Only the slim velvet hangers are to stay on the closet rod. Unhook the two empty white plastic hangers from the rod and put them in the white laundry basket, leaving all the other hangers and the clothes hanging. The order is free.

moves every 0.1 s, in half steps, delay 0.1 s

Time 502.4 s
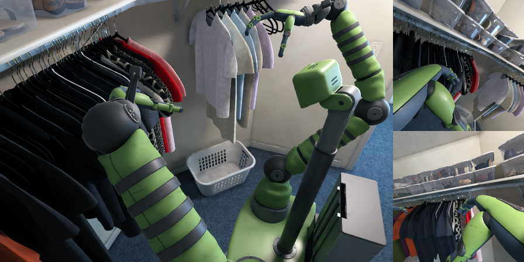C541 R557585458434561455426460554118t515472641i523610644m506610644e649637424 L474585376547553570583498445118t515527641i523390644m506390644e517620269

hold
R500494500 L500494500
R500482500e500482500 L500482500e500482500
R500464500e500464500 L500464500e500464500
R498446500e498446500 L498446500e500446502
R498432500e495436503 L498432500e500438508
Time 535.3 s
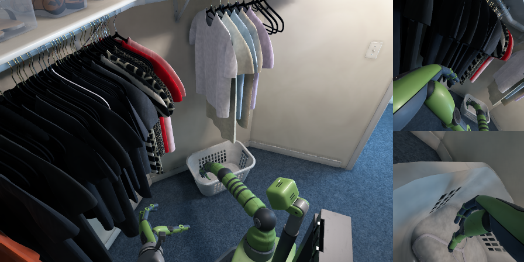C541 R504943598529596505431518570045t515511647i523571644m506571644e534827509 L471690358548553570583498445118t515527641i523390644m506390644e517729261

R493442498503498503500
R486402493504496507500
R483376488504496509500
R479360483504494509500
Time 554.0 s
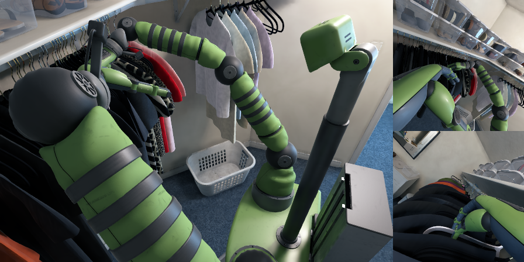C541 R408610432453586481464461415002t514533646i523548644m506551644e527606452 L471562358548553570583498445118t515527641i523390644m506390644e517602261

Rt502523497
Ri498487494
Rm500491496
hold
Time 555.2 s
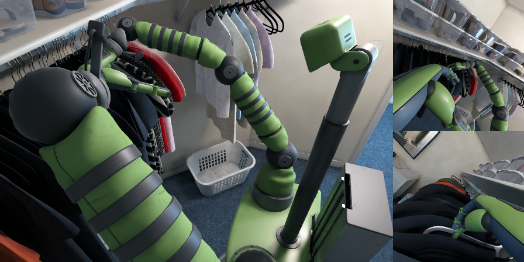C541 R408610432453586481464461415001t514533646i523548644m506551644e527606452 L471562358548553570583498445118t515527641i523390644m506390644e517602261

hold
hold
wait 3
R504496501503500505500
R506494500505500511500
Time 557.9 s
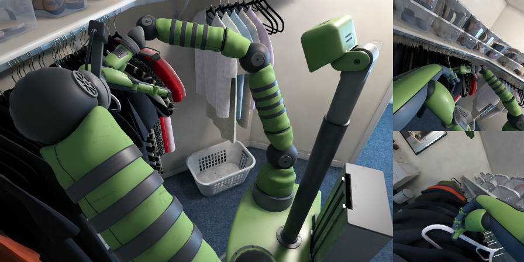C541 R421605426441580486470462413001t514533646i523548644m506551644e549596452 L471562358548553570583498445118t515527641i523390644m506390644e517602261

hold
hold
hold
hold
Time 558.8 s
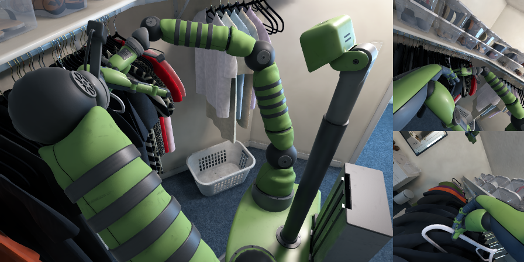C541 R427605424441580486469462413001t514533646i523548644m506551644e555594452 L471562358548553570583498445118t515527641i523390644m506390644e517602261

R646490441501504496500
R647488438501506496500
R649484438500506494500
R649482438499506494500
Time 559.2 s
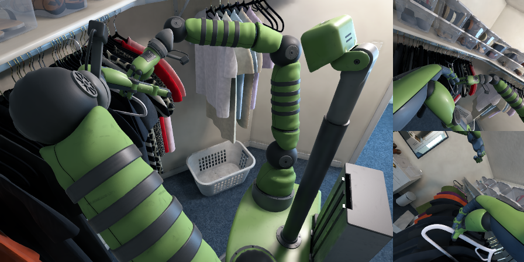C541 R450604414442581488466463414001t514533646i523548644m506551644e582591451 L471562358548553570583498445118t515527641i523390644m506390644e517602261

R650480440499504494500
R647476438499504494500
R645474439499502494500
R645472437498502492500
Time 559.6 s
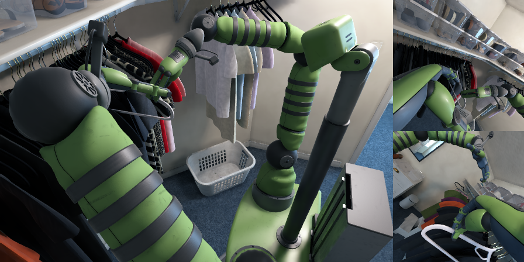C541 R470602406444582488463463415001t514533646i523548644m506551644e597593451 L471562358548553570583498445118t515527641i523390644m506390644e517602261

R645470437496500493500
R645470439496498493500
R644468441496498493500e582532500
R644466443494498491500
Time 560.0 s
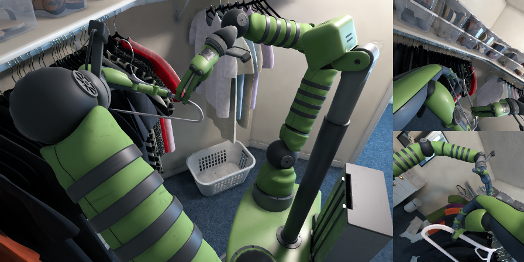C541 R495597396448584487461463416001t514533646i523548644m506551644e616598450 L471562358548553570583498445118t515527641i523390644m506390644e517602261

R645464447493498489500
R648468457491502488500
R647474471490506486500
R637492503487518483500
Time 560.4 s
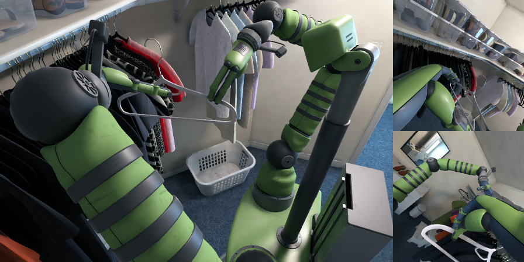C541 R515593388452586484460462417001t514533646i523548644m506551644e625602450 L471562358548553570583498445118t515527641i523390644m506390644e517602261

R618514536487530481500
R586536571486540479500
R554554594488546478500
R523566610490548478500
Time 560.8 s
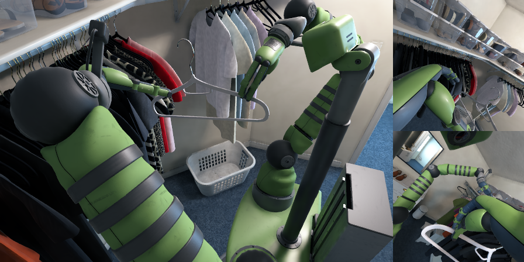C541 R534593391458589484446461425001t514533646i523548644m506551644e639611447 L471562358548553570583498445118t515527641i523390644m506390644e517602261

R503576619491550480500e557540447
R488582625491550482500e544530446
R478588625492548484500e534522446
R467590624494544485500
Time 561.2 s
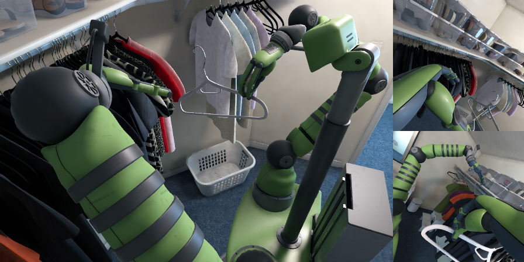C541 R537606411465593489423465447001t514533646i523548644m506551644e651618438 L471562358548553570583498445118t515527641i523390644m506390644e517602261

R461592623494542485500
R456594620497538486500
R454594619497536488500
R451594617500534490500
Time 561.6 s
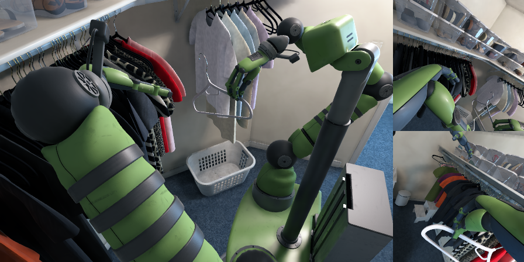C541 R531620430471595493411470466001t514533646i523548644m506551644e651618433 L471562358547553570583498445118t515527641i523390644m506390644e517602261

R447594616500532490500
R445592617501530489500
R444592615501528489500
R445592617503528489500
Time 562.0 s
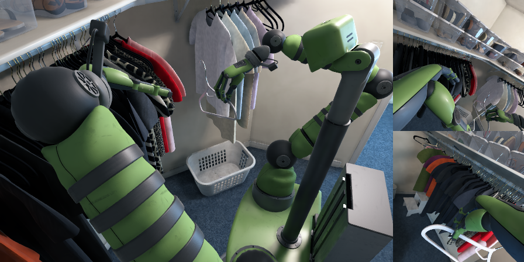C541 R523635448476597496405475482001t514533646i523548644m506551644e646612432 L471562358547553570583498445118t515527641i523390644m506390644e517602261

R444592615504526491500
R444592615506524490500
R444592615506524490500
R444592615506522490500
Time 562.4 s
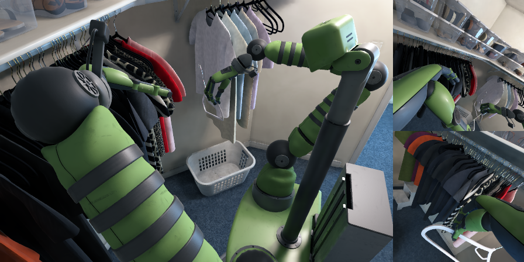C541 R516647464480598500402480494001t514533646i523547644m506551644e638607434 L471562358547553570583498445118t515527641i523390644m506390644e517602261

R448590614506520490500
R453580600506518490500
R463566583506514492500
R477542555
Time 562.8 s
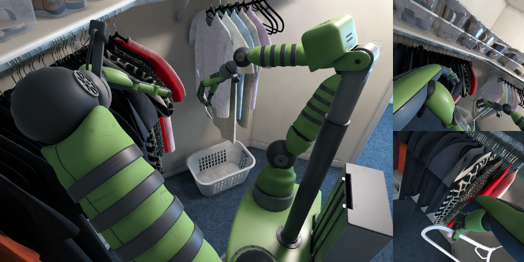C541 R507663483487599504401487505001t514533646i523547644m506551644e622598441 L471562358547553570583498445118t515527641i523390644m506390644e517602261

hold
R497506511
hold
R500500500
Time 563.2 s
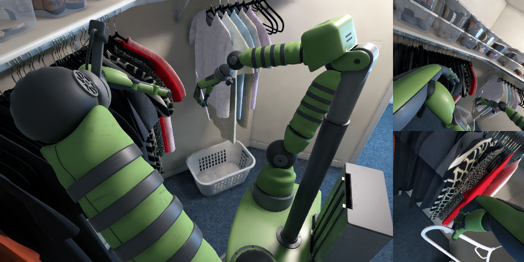C541 R505667488489599506401488508001t514533646i523547643m506551644e619597443 L471562358547553570583498445118t515527641i523390644m506390644e517602261

hold
hold
R500502500 L502502500
R502508500e497508497 L502508500e500510500
R502516500e497516497 L502518500e500518500
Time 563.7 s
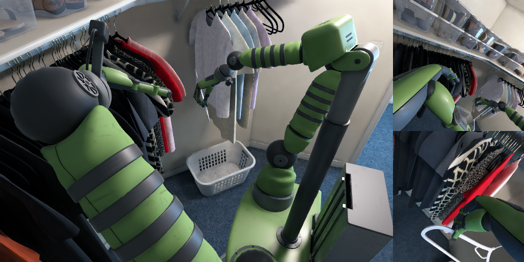C541 R505667488488599506401488508001t514533646i523547643m506551644e619597443 L471562358547553570583498445118t515527641i523390644m506390644e517602261

R502526500e499528496 L502526500e500528502
R500534500e500536498 L502534500e500536502
R500542500e500546498 L502544500e500546502
R500550500e500554498 L500552500e500554500
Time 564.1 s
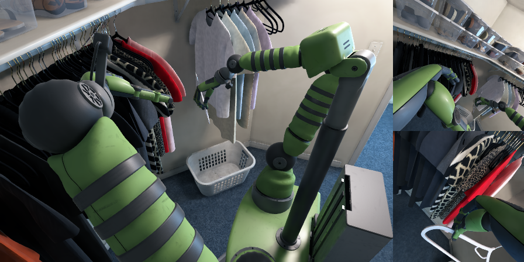C541 R505672488488599506401488508001t514533646i523547643m506551644e618602442 L471567358547553570583498445118t515527641i523390644m506390644e517607261

R502560500e500558500 L500560500e500560498
R502568500t504523497m499490494e499558502 L500568500e500564494
R502570500e499558502 L502570500e502564491
R502564500e498558500 L502566500e502562493
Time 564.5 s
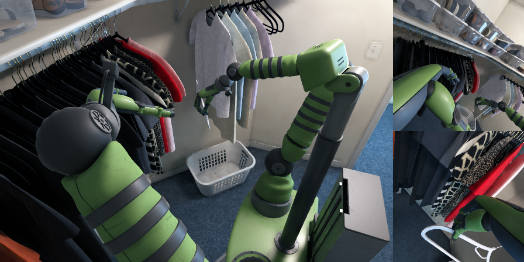C541 R505682488488599506401488508001t514533646i523548644m506551644e618611442 L471577358548553570583498445118t515527641i523390644m506390644e517616260

R502558500e500558500 L501560498e501560498
R502556500e500558500 L502556500e500558500
R500556500e500558500 L502556500e500558500
R500558500e500558500 L502556500e500558500
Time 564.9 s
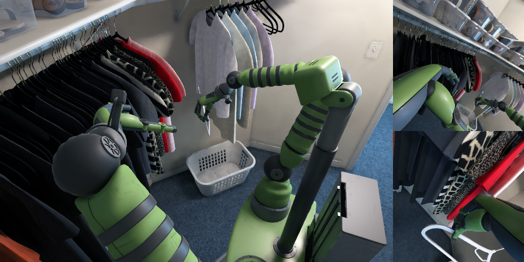C541 R505690488488599506401488508001t514533646i523547644m506551644e618617442 L471586358548553570583498445118t515527641i523390644m506390644e518623260

R500560500e498558500 L502558500e500558500
R502558500e500558500 L500556500e500558500
R502554500e500558500 L500556500e500558500
R502552500e501558498 L500554500e499556502
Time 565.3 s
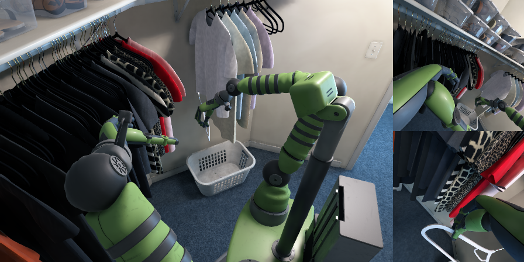C541 R505701488488599506401488508001t514533646i523547644m506551644e618628442 L471596358547553570583498445118t515527641i523390644m506390644e518634260

R502556500e500558500 L502558500e500558500
R500556500t502524497m500491496e500558500 L502558500e500558500
R500558500e500558500 L502556500e500558500
R500556500e500558500 L502556500e500558502
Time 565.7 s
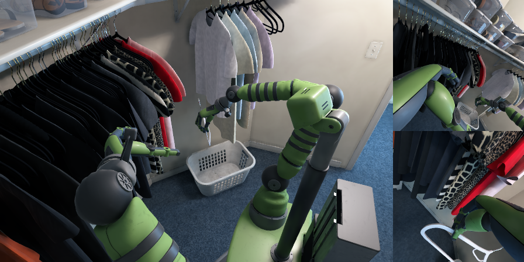C541 R505708488488599506401488508001t514533646i523547644m506551644e618635442 L471604358548553570583498445118t515527641i523390644m506390644e518641260

R502558500e500558500 L502558500e500560500
R502558500e500558500 L502558500e500560500
R502558500e500558498 L502558500e500558500
R502556500e500558498 L500556500e500558502
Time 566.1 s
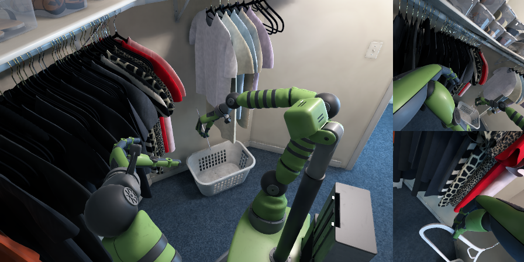C541 R505718488488599506401488508000t513534646i523547643m507551644e618646442 L471614358547553570583498445118t515527641i523390644m506390644e518652260

R500556500e500558500 L500556500e500558502
R500558500e500558500 L500558500e500558500
R500556500e500558500 L502558500e500558500
R502556500e500558500 L502556500e500558500
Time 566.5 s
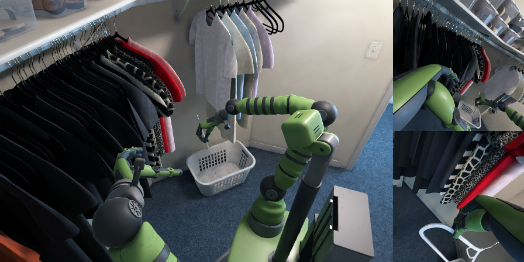C541 R504727488488599506401488508000t513534646i523547643m507551644e618655442 L471622358548553570583498445118t515527641i523390644m506390644e518661260

R502554500e500558500 L502554500e500558502
R502556500e500558500 L502556500e500558500
R500558500e500558500 L502558500e500558500
R500558500e500558500 L502560500e500560498
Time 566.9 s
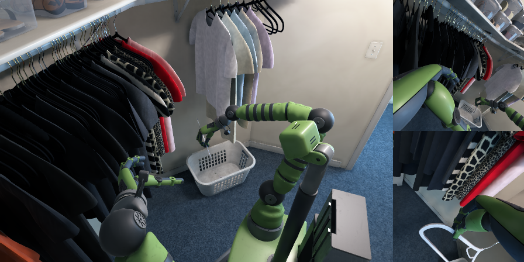C541 R505735488488599506401488508000t513534646i523547643m507551644e618662442 L471630358547553570583498445118t515527641i523390644m506390644e518668260

R500558500e500558500 L500558500e500560498
R502554500e500558500 L500554500e499558502
R502556500t505523497m499491495e500558500 L500556500e500558502
R502558500e500558500 L502558500e500558500
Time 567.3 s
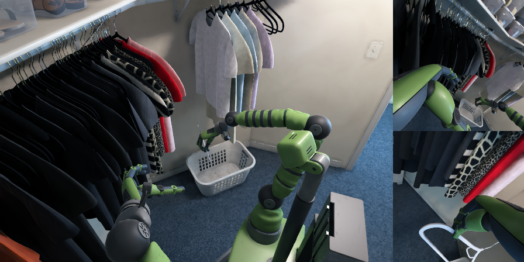C541 R505744488488599506401488508000t513534646i523547643m507551644e618671442 L471639358547553570583498445118t515527641i523390644m506390644e517677260

R500556500e500558500 L502556500e500558500
R500556500e500558500 L501556498e500558500
R500556500e500558500 L502556500e500558502
R502558500e500558498 L500558500e500558500
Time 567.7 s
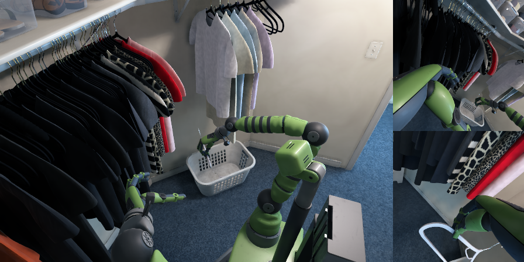C541 R505753488488599506401488508000t514534646i523547644m506550643e618680442 L471648358547553570583498445118t515527641i523390644m506390644e517685260

R502558500e500558498 L502558500e500558500
R502554500e500558498 L500554500e500558502
R500548500e501558498 L502548500e500556506
R500540500e501556498 L502540500e499550511
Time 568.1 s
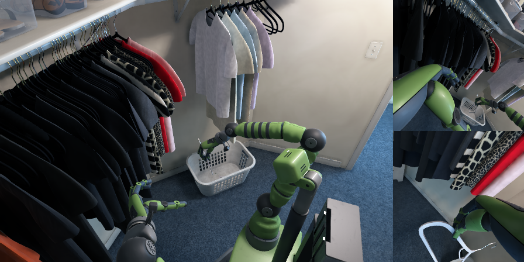C541 R505762488488599506401488508000t514534646i523547644m506549643e618688442 L471657358547553570583498445118t515527641i523390644m506390644e518694260

R500532500e502544500 L502532500e498540509
R500522500e502530500 L502524500e499528504
Re500516500 L500514500
hold
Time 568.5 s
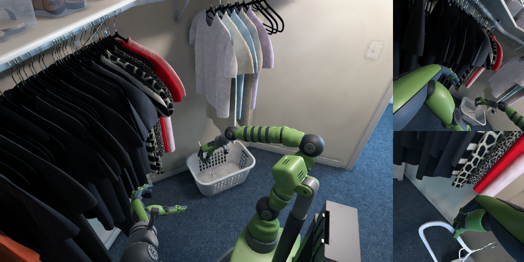C541 R505766488488599506401488508000t514534646i523547644m506549643e618696442 L471661358548553570583498445118t515527641i523390644m506390644e517701261

hold
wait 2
R502506500 L502506500
R502518500i496487494m500493497e500518500 L502520500e500520498
R502536500e500536500 L502536500e500538498
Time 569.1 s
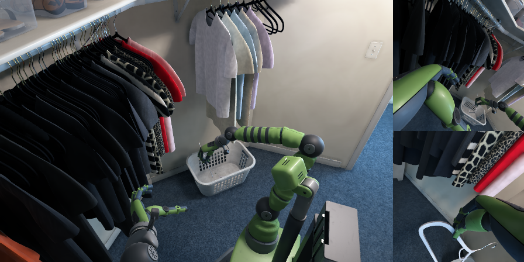C541 R504767488488599506401488508000t514534646i523547644m506549643e618697442 L471662358548553570583498445118t515527641i523390644m506390644e517702261

R500556500e500552500 L502556500e501554498
R500570500e499558502 L500568500e502564491
R500568500e499558502 L502568500e502562493
R502564500e500558500 L500564500e501560496
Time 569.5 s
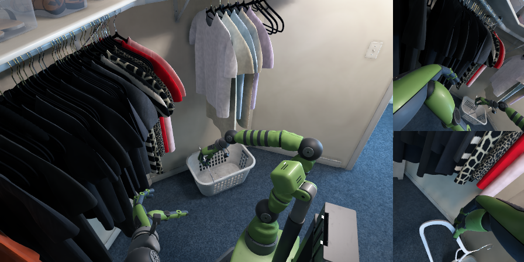C541 R505776488488599506401488508000t513535646i522548644m506550644e618705442 L471671358547553570583498445118t515527641i523390644m506390644e517711260

R502560500e500558500 L502560500e501560498
R502556500e500558500 L500556500e500558500
R500554500e500558500 L502556500e500558500
R500554500e500558500 L500556500e500558500
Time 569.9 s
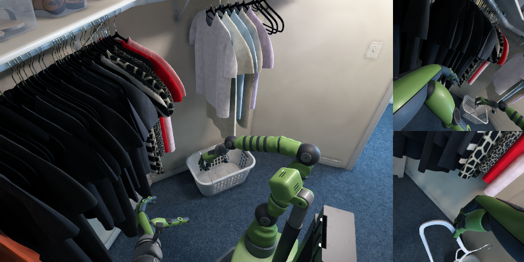C541 R505785488488599506401488508000t513535646i522548644m506549644e618714442 L471680358548553570583498445118t515527641i523390644m506390644e518720260

R500554500e500558500 L502554500e500558502
R502548500e501558498 L500546500e498554509
R502532500e501546498 L502530500e499540511
Ri498485493e501528498
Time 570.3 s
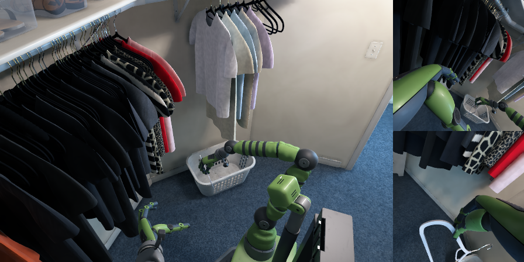C541 R505793488489599506401488508000t513535646i522548644m506550644e618723442 L471688358547553570583498445118t515527641i523390644m506390644e517728261

R500504500 L502506500
hold
hold
R489506523500502500500
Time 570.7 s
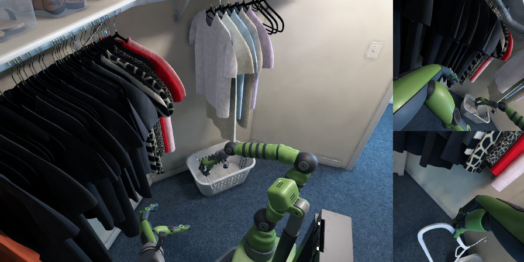C541 R505794488488599506401488508000t513535646i525546644m507550644e618724442 L471689358548553570583498445118t515527641i523390644m506390644e517729261

R478512551500504498500
R464520585501504498500
R455526606501506498500 L500500500
R448528620504506499500
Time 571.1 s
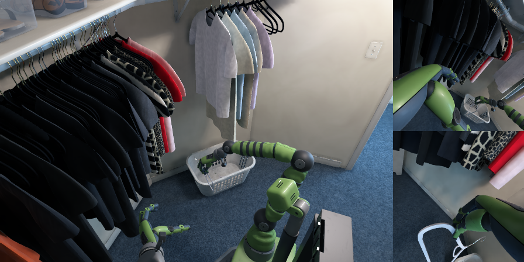C541 R502796494489599506401489509000t513535646i525546644m507550644e614723445 L471690358547553570583498445118t515527641i523390644m506390644e517729261

R447530625504506499500
R447532627504506499500
R447534627504506499500
R449538626504506499500
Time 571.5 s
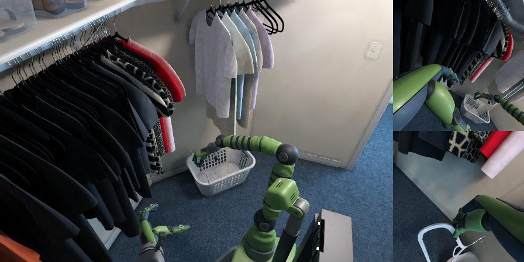C541 R493801515490599507401490512000t513535646i525546644m507550644e593721456 L471690358547553570583498445118t515527641i523390644m506390644e517729261

R451542626503506497500
R453548623505506497500
R455552623505506497500
R458560620506506499500
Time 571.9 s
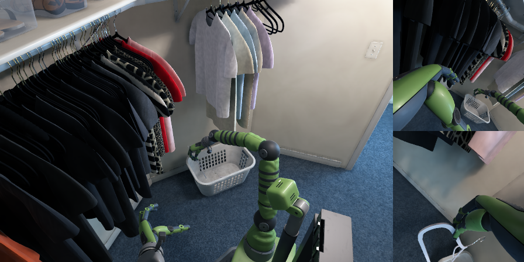C541 R485807534492599509402491515000t513535646i525546644m507550644e574724464 L471690358547553570583498445118t515527641i523390644m506390644e517729261

R463566616504506499500t506522498i495487493
R466576612504506499500
R471582606504506499500
R476592603503506497500
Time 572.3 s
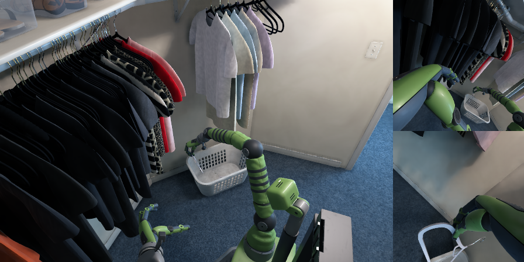C541 R479818552494599511402492518000t513535646i523547644m507550644e558732475 L471690358547553570583498445118t515527641i523390644m506390644e517729261

R481598598503506497500
R488604592503506497500
R492610584503506497500
R497614579503506495500
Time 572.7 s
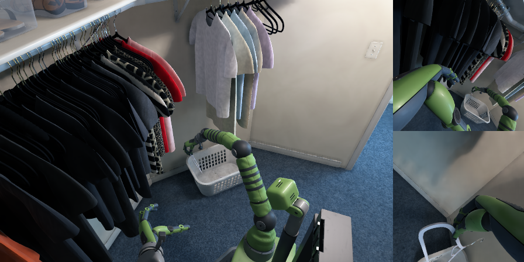C541 R476831566496599512402494521000t513535646i523547644m506550644e550741483 L471690358547553570583498445118t515527641i523390644m506390644e517729261

R504618573504506493500
R508622566504506491500
R513624561504504491500
R518626555505504488500e464590546
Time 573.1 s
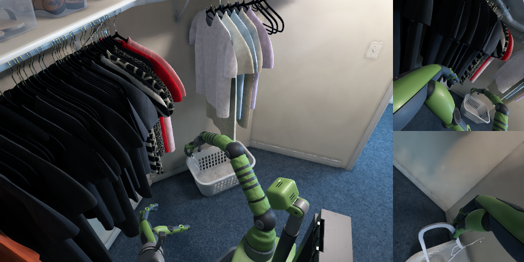C541 R476852579501599513403497524000t513535646i523547644m506550644e542758495 L471690358547553570583498445118t515527641i523390644m506390644e517729261

R523626552505504488500e465590542
R528626545507504486500e464588536
R533628541506504484500e469590534
R538628536505504480500
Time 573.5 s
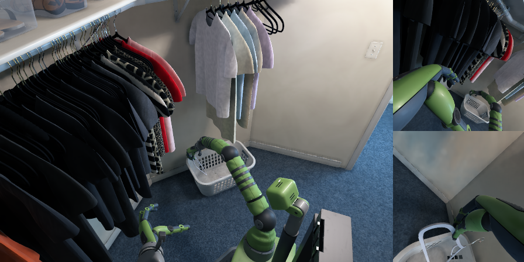C541 R479869586506599515403502526000t513535646i523547644m507550644e538768500 L471690358547553570583498445118t515527641i523390644m506390644e517729261

R541628531507504478500
R546628528507504478500
R547626523508504475500
R552628520508504473500t507522497i496486493
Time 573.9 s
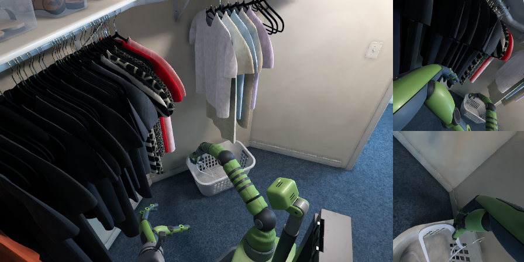C541 R485889592517597517405512528000t513535646i523547644m507550644e533782504 L471690358547553570583498445118t515527641i523390644m506390644e517729261

R554626517508504473500
R557626513507502471500
R558624510509502471500
R558622508509502469500
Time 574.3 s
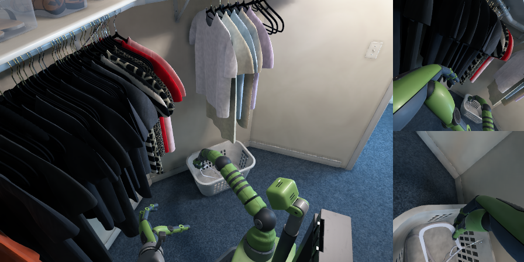C541 R494909595531593520408524531000t513535646i522548644m506550644e529796506 L471690358547553570583498445118t515527641i523390644m506390644e517729261

R555616507509504469500
R553606505509504471500
R548594502510502473500
R542580502508502475500
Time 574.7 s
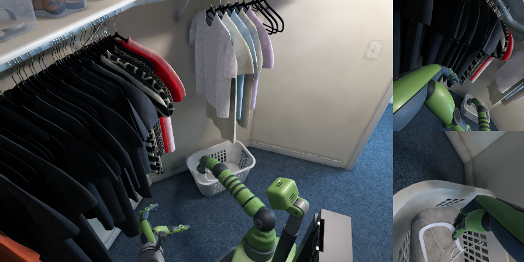C541 R505929597548585523414539534000t513535646i522548644m506549644e524817504 L471690358547553570583498445118t515527641i523390644m506390644e517729261

R535568501507500480500
R525546500505500486500
hold
R506508500501500498500
